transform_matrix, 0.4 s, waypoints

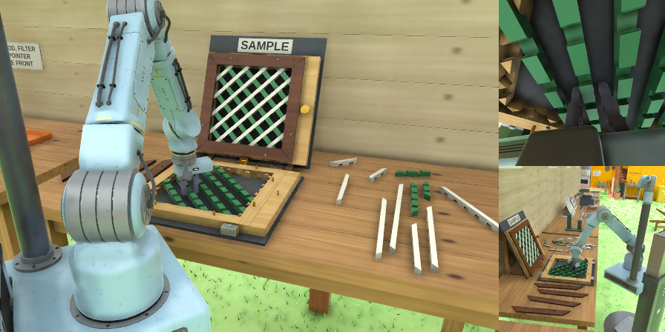R 329 392 31, 1 2 -100, 100 -7 1, 23. Base. Camera -24 -606 524, 45 81 -37, 87 -49 0
matrix: 0.069 0.998 0.007 0.329 0.997 -0.069 0.018 0.392 0.019 0.006 -1.000 0.031; gripper: 0.023
base: 0.000 0.000 0.000

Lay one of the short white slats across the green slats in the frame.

matrix: 0.069 0.998 0.007 0.327 0.997 -0.069 0.020 0.392 0.020 0.006 -1.000 0.046
